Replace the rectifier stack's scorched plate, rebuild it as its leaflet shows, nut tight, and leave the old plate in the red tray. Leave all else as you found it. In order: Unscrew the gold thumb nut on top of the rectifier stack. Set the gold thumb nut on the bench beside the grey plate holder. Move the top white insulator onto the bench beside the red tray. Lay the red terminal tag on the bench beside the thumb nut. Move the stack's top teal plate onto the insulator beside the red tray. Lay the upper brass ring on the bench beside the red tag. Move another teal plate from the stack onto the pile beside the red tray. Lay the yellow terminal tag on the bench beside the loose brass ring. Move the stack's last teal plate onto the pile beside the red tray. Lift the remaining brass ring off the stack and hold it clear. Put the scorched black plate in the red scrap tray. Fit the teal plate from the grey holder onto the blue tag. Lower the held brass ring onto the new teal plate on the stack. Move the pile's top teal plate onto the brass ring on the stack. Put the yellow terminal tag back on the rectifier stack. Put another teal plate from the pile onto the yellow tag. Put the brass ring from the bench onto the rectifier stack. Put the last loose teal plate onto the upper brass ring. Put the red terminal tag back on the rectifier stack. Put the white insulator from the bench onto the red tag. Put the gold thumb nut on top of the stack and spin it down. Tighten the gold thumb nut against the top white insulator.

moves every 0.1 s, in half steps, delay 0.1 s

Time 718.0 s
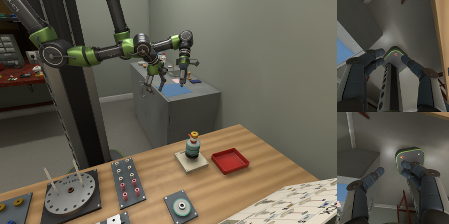C531 R488585445500600500423500436037t500472645i512526646m488526646e386538426 L525586474500600500482500402036t500527646i512474647m488474647e440545499

B559528448
B557528449
B555527451
B552525454
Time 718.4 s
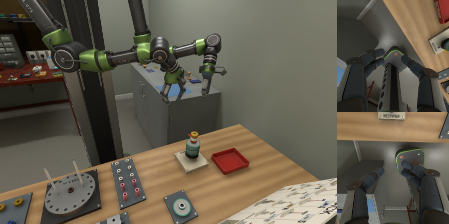C531 R509585417500600500414500449037t500472645i512526646m488526646e405538414 L550586440500600500467500406036t500527646i512474647m488474647e470545478

B547523458
B542521462
B538519467
L494496503 B532516472
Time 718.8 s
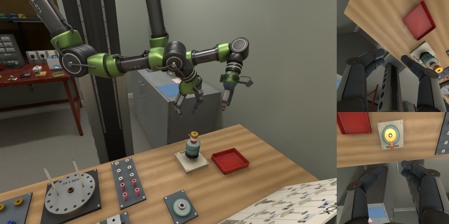C531 R522586392499600500408500460037t500472645i512526646m488526646e419538402 L566586410500600501455500411036t500527646i512474647m488474647e491545457

B525513477
B519509483
B512506489
B505503495
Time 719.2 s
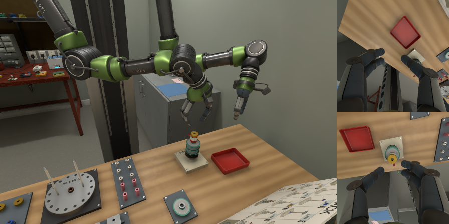C531 R528586379499600500406500466037t500472645i512526646m488526646e426538395 L573586394500600501449500414036t500527646i512474647m488474647e502545444

hold
hold
hold
hold
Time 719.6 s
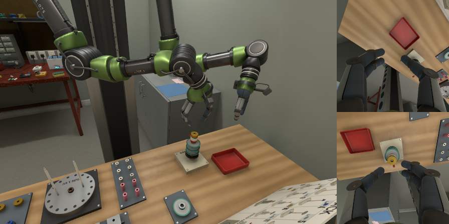C531 R527585379500600500406500467037t500472645i512526646m488526646e427538394 L572585394500600500449500414036t500527646i512474647m488474647e504545443

hold
R500508500500508500500
R498516502500516500500
R499532504500530500500
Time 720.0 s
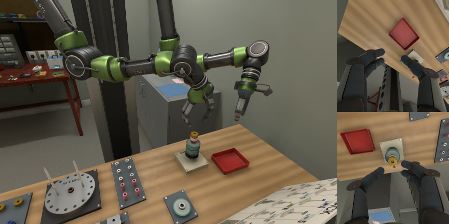C531 R528586379499600500405500469037t500472645i512526646m488526646e428538394 L573586393500600500449500414036t500527646i512474647m488474647e504545443

R499546504500542498500
R501558504500546498500
R500562502500542498500
R502554502500530498500
